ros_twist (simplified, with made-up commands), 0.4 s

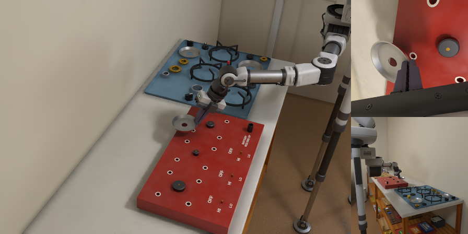R 673 576 108, 39 23 -89, -77 -46 -45, 2. Base. Camera 316 1848 1164, 26 -74 -62, -93 -36 4

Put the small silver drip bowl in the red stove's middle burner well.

twist: {linear: {x: -0.135, y: 0.179, z: 0.004}, angular: {x: -0.02, y: 0.00, z: 0.63}}
gripper: {position: 0.000}
cmd_vel: {linear: {x: 0.000, y: 0.000}, angular: {z: 0.000}}
